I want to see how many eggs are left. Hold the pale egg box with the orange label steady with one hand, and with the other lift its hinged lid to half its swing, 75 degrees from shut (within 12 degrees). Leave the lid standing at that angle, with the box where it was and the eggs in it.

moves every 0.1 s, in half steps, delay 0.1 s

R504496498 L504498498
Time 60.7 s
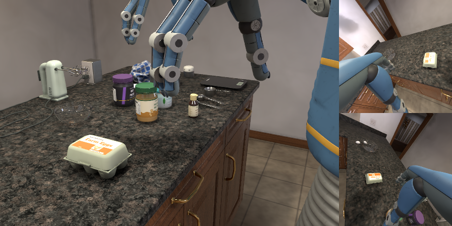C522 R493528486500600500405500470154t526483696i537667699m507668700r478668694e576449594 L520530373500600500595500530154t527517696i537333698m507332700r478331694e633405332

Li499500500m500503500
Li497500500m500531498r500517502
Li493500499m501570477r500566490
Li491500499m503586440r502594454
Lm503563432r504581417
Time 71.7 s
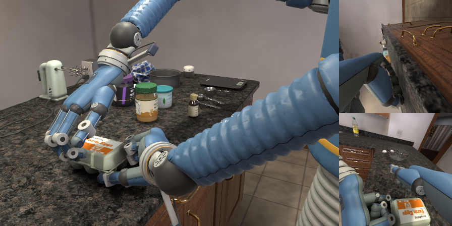C522 R459591410517596477421500439000t607652627i541630668m509636678r476627669e527481530 L467605420420541543454502411058t527482698i527369700m511428602r481432590e580506324

R508580496
R507564501
R510546506
R512526510
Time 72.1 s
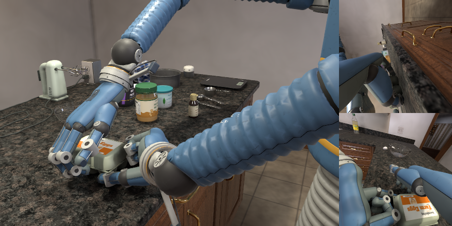C522 R460603410518596477421501439000t607652627i541630668m509636678r476627669e526488528 L467606420420541543454502411058t527482698i527369700m511428602r481432590e580506324

R513510513
R511498512
R508486506
R507476501
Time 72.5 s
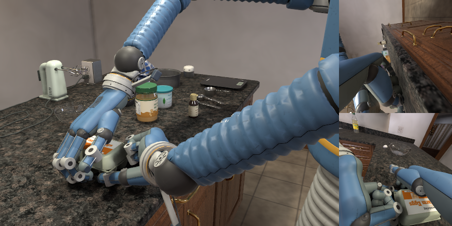C522 R461606412518596477421500439000t607652627i541630668m509636678r476627669e526487530 L467605420420541543454502411057t527482698i527369700m511428602r481432590e580506324

R504470498
R506466500
R504462501r500499500
R508456506
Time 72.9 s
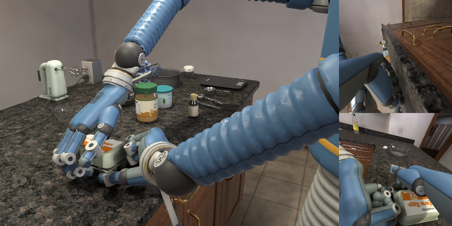C522 R461602412518596477421500439000t607652627i541630668m509636678r476627669e527485531 L467605420420541543454502411057t527482698i527369700m511428602r481432590e580506324

R511452509e504498517
R516448516
R516444521
R519440527
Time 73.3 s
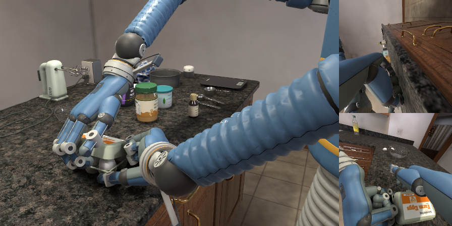C522 R461595414517596477420499440000t607652627i541630668m509636678r476626669e528480535 L467605420420541543454502411057t527482698i527369700m511428602r481432590e580506324

R523440532
R526442535
R526444537
R525448539e512498544
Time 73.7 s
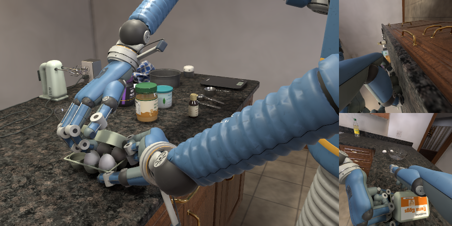C522 R464586419517596476420499440000t607652627i541630668m509636678r476626669e531474541 L467605420420541543454502411057t527482698i527369700m511428602r481432590e580506324

R526452540e512502544
R526462540e512504542
R525468536
R523476532
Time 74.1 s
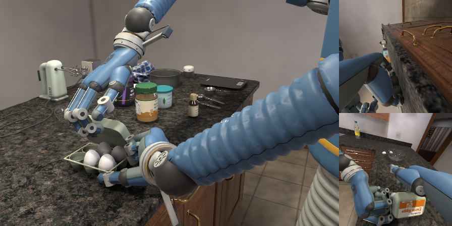C522 R468579425517596476420499440000t607652627i541630668m509636678r476626669e534470549 L467605420420541543454502411057t527482698i527369700m511428602r481432590e580506324

R518482525
R513488516
hold
hold
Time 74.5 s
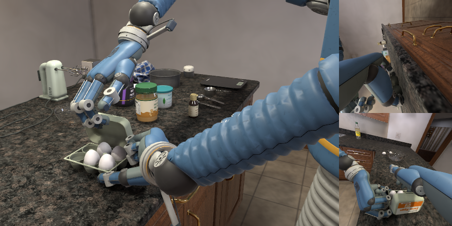C522 R470577429517596476420499439000t607652627i541630668m509636678r476626669e536469553 L467605420420541543454502411057t527482698i527369700m511428602r481432590e580506324

R506496500
hold
hold
hold
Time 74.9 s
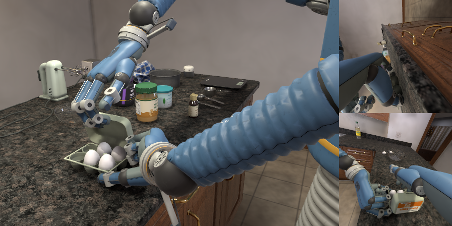C522 R470577430518596477421500439000t607652627i541630668m509636678r476626669e536469553 L467605420420541543454502411057t527482698i527369700m511428602r481432590e580506324

hold
R507494498
R508492496
hold
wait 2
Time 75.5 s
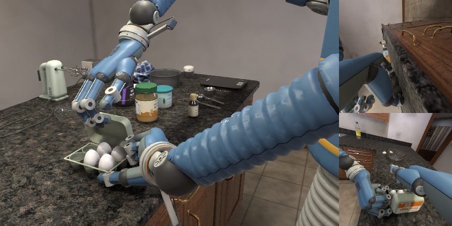C522 R470576430518596477421500439000t607652627i541630668m509636678r476626669e536469553 L467605420420541543454502411057t527482698i527369700m511428602r481432590e580506324

hold
R497488487
R489476475 Lt500493500i500506500
R484454463 Lt500498500i500502500
R481434461 Lt500501500i500499500
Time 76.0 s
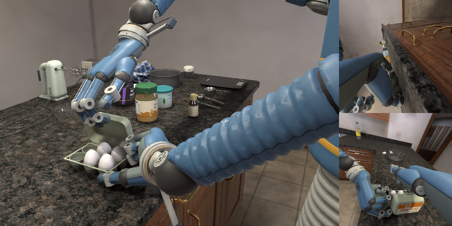C522 R469575428518596477421500439000t607652627i541630668m509636678r476626669e535469551 L467605420420541543454502411058t527482698i527369700m511428602r481432590e580506324

R488416471e494494476 Lt500502500i500498500
R495406488 Lt500504500i500497500
R505402509 Lt500505500i500496500
R515406528 Lt500512500i500488500m500502508r500502507
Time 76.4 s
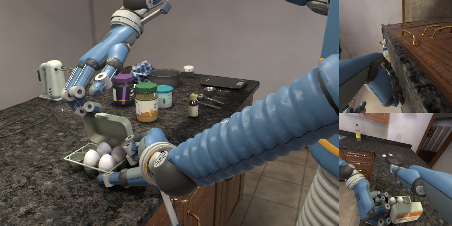C522 R467565423518596477421500439000t607652627i541630668m509636678r476626669e535466549 L467605420420541543454502411061t527484698i527367700m511428602r481432590e580506324

R525414542 Lt500513500i500486500m500503512r500504510
R532424553e524492552 L507496498i500490500m500502512r500504511
R538436563 L523492488t500504500m500500509r500501509
R542446572 L541486477m499499506r500500506
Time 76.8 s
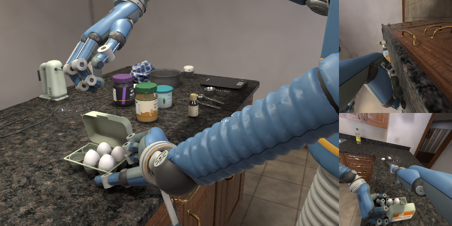C522 R470550430517596476420499440000t607652627i541630668m509636678r476626669e542460559 L467605420420541543454502411080t527498698i527353700m511431614r482436601e580506324

R545460577 L564472457
R547470581 L582458443m500499502r500500502e546462424
R550482584 L586440434m500500501e551452417
R547490584 L583428432
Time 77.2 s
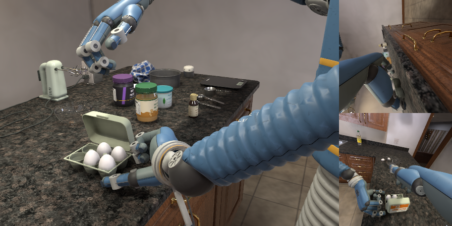C522 R476544442516596476420498440000t607652627i541630668m509636678r476626669e549459572 L476601414419541542455501411081t527498698i527353700m511430619r482436606e587500311

R541498573 L571414431
R532502558 L560410435501502498500
R520502535 L546418445
L533434457
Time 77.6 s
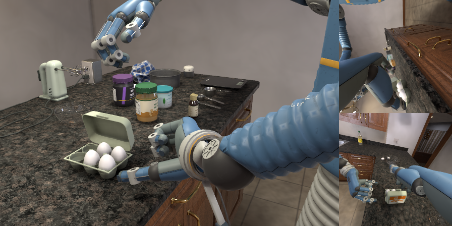C522 R482543452516596476420498440000t607652627i541630668m509636678r476626669e555462581 L486591405419541542455501411081t527498698i527353700m510430619r482435606e595492302

R506502505 L520458473
hold
hold
hold
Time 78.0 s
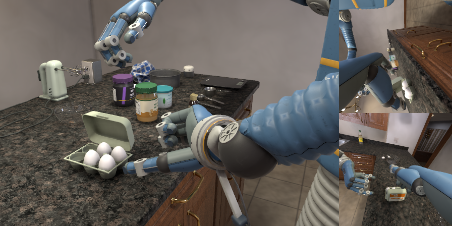C522 R483544455517596477421500439000t607652627i541630668m509636678r476626669e556463582 L490583399419541542454501411081t527498698i527353700m510430619r482435606e600484298

hold
hold
hold
hold
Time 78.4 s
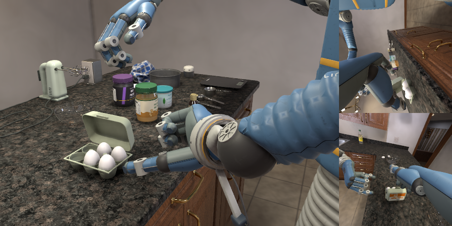C522 R483544455518596477421500439000t607652627i541630668m509636678r476626669e556463582 L490582400419541542454501411081t527498698i527353700m510430619r482435606e600484298

hold
hold
hold
R504496498
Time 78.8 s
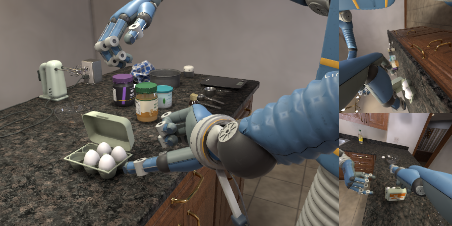C522 R483544455518596477421500439000t607652627i541630668m509636678r476626669e556463582 L490582399419541542454501411081t527498698i527353700m510430619r482435606e600484298

hold
hold
hold
hold
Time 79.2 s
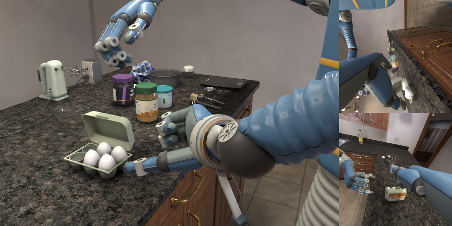C522 R483544455518596477421500439000t607652627i541630668m509636678r476626669e556463582 L490582399419541542454501411081t527498698i527353700m510430619r482435606e600484298

done
